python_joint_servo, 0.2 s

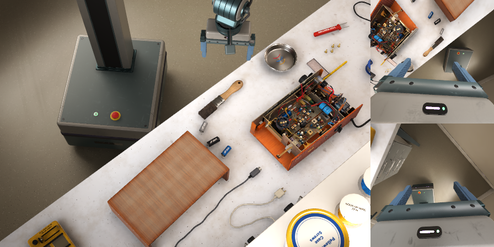R joints 46 0 66 0 -112 0, 724 -239 235, 0 0 -100, 0 -100 0, 110. L joints -10 89 113 85 -81 23, 426 529 314, 0 0 -100, 0 -100 0, 110. Torso joints 945. Camera 1223 530 1474, -44 -7 -89, -10 99 -3
right.servo_j([0.808, 0.001, 1.154, 0.001, -1.960, -0.001])
right.gripper.move(0.110)
left.servo_j([-0.182, 1.552, 1.974, 1.480, -1.410, 0.409])
left.gripper.move(0.110)
torso.move(0.945)

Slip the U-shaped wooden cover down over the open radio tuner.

right.servo_j([0.810, 0.001, 1.150, 0.000, -1.959, -0.001])
left.servo_j([-0.150, 1.512, 1.972, 1.458, -1.455, 0.403])
